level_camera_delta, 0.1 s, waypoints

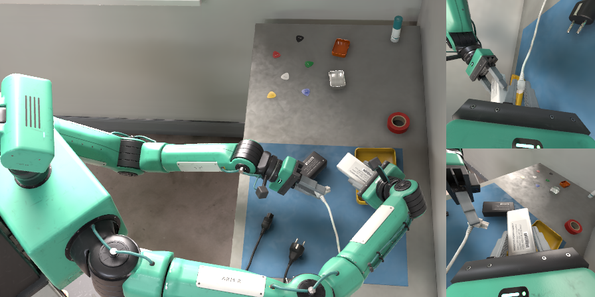R 217 1529 859, -39 60 69, 69 -31 66, 50. L 107 1554 824, 87 36 -34, -38 93 2, 16. Camera 1627, -8 85 53, 100 9 0

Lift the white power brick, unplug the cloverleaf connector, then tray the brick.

R507501509498517506490 L511502502490492512484
